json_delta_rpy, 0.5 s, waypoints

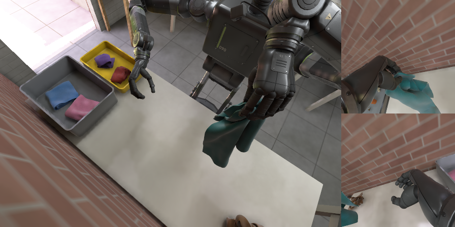R 453 -173 301, 24 86 -45, 96 -27 0, 35, tips 15 22 124, 21 72 126, 4 72 125, -13 73 121, -28 75 109. L 449 150 553, 27 12 -95, -88 -38 -30, 1, tips 15 -43 122, 22 -59 125, 4 -59 125, -13 -56 122, -27 -55 109. Base. Camera 713 95 892, -38 -21 -90, -60 79 7

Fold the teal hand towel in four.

{"right": {"position": {"x": 0.2, "y": -0.7, "z": -0.4}, "grip": 0.35, "thumb": {"thumb_x": 0.2, "thumb_y": 0.2, "thumb_z": 0.4}, "index": {"index_x": -0.2, "index_y": 0.8, "index_z": -0.5}, "middle": {"middle_x": 0.0, "middle_y": 0.1, "middle_z": -0.5}, "ring": {"ring_x": 0.0, "ring_y": -0.1, "ring_z": 0.0}, "little": {"little_x": 0.1, "little_y": 0.5, "little_z": 0.0}}, "left": {"position": {"x": 0.2, "y": -0.7, "z": 0.1}, "rotation": {"roll": 0.1, "pitch": 0.0, "yaw": 0.0}, "grip": 0.00, "thumb": {"thumb_x": 4.0, "thumb_y": -26.3, "thumb_z": -13.9}, "index": {"index_x": -2.1, "index_y": 18.6, "index_z": -8.0}, "middle": {"middle_x": 0.6, "middle_y": 10.3, "middle_z": -4.7}, "ring": {"ring_x": 0.4, "ring_y": 2.5, "ring_z": -1.0}, "little": {"little_x": -0.1, "little_y": 0.1, "little_z": 0.0}}, "base": {"forward": -0.4, "left": -0.1, "turn_left": 0.0}}
